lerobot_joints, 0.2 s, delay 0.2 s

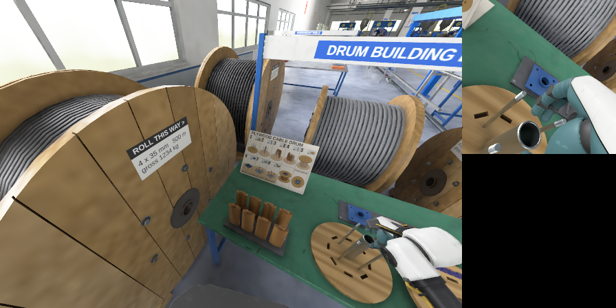R joints -11 52 115 27 -66 42, 418 -435 975, 1 1 -100, 95 -31 0, 44, tips 15 17 124, 23 77 126, 6 77 125, -10 40 66, -21 39 60. Torso joints 450. Base. Head 12 39. Camera 74 12 1564, 76 16 -63, 21 -98 0
{"j1.pos": -10.6, "j2.pos": 52.0, "j3.pos": 115.5, "j4.pos": 27.3, "j5.pos": -66.2, "j6.pos": 42.4, "grip.pos": 46, "thumb_x.pos": 15.1, "thumb_y.pos": 17.3, "thumb_z.pos": 124.3, "index_x.pos": 23.3, "index_y.pos": 76.5, "index_z.pos": 125.6, "middle_x.pos": 6.4, "middle_y.pos": 76.6, "middle_z.pos": 125.1, "ring_x.pos": -9.8, "ring_y.pos": 40.3, "ring_z.pos": 66.1, "little_x.pos": -21.4, "little_y.pos": 38.8, "little_z.pos": 59.6, "t1.pos": 449.6, "forward.pos": 0.0, "left.pos": 0.0, "turn_left.pos": 0.0, "pan.pos": 11.9, "tilt.pos": 38.9}

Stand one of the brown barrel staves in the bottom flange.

{"j1.pos": -11.9, "j2.pos": 59.0, "j3.pos": 118.6, "j4.pos": 31.0, "j5.pos": -66.2, "j6.pos": 47.5, "grip.pos": 46, "thumb_x.pos": 15.1, "thumb_y.pos": 17.1, "thumb_z.pos": 124.3, "index_x.pos": 23.3, "index_y.pos": 76.3, "index_z.pos": 125.5, "middle_x.pos": 6.6, "middle_y.pos": 77.2, "middle_z.pos": 125.2, "ring_x.pos": -9.8, "ring_y.pos": 40.4, "ring_z.pos": 65.6, "little_x.pos": -21.0, "little_y.pos": 39.1, "little_z.pos": 59.7, "t1.pos": 449.6, "forward.pos": 0.0, "left.pos": 0.1, "turn_left.pos": 0.0, "pan.pos": 11.9, "tilt.pos": 38.9}
